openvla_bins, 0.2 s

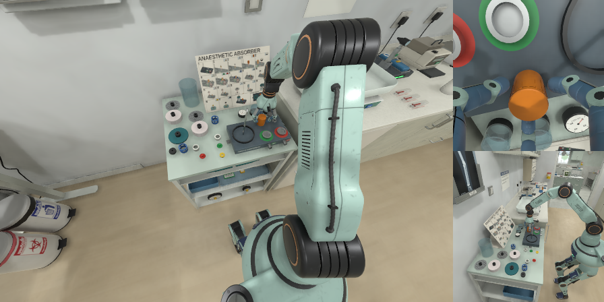R 189 -175 802, 0 53 85, -86 -43 26, 51, tips 0 -33 146, 29 17 146, -29 17 146. Base. Head -20 59. Camera 681, 0 -52 -86

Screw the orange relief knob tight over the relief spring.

128 128 128 128 86 62 80 128 131 128 125 126 128 131 126 128 128 128 128 128 128
